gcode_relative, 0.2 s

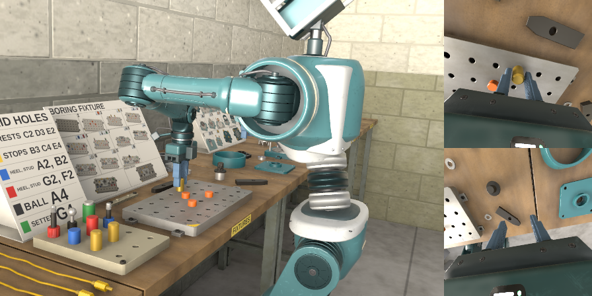R 331 -340 166, 0 0 -100, 0 -100 0, 50. L 402 -4 54, 0 0 -100, 0 -100 0, 27. Base. Camera -266 1133 431, 42 -89 -20, -90 -44 6

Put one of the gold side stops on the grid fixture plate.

T2 G91 G1 X0.0 Y0.0 Z0.0 A0.0 B0.0 C0.0 S34.3
